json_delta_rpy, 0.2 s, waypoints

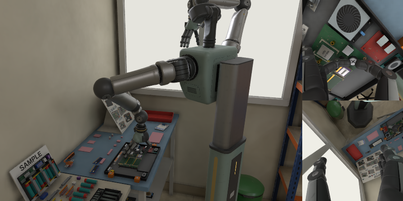R 291 -181 603, 0 0 -100, 0 100 0, 126, tips 0 -75 145, 23 74 147, 0 74 147, -23 74 147. L 276 282 9, 1 1 -100, -40 -92 -1, 8, tips 0 14 124, 23 -96 135, 0 -11 126, -23 -101 130. Base. Camera -659 1139 790, 66 -67 -34, -71 -71 0

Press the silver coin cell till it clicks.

{"right": {"position": {"x": 0.9, "y": 1.1, "z": 0.7}, "rotation": {"roll": -0.3, "pitch": -0.1, "yaw": 0.0}}, "left": {"position": {"x": -1.4, "y": 0.4, "z": -2.5}, "rotation": {"roll": -0.6, "pitch": 0.6, "yaw": 0.1}, "grip": 0.03, "thumb": {"thumb_x": 0.0, "thumb_y": 1.0, "thumb_z": 4.0}, "index": {"index_x": 0.0, "index_y": 1.0, "index_z": 0.0}, "middle": {"middle_x": 0.0, "middle_y": 2.0, "middle_z": 3.0}, "ring": {"ring_x": 0.0, "ring_y": 4.9, "ring_z": 3.8}}, "base": {"forward": -0.7, "left": 0.1, "turn_left": 0.0}}
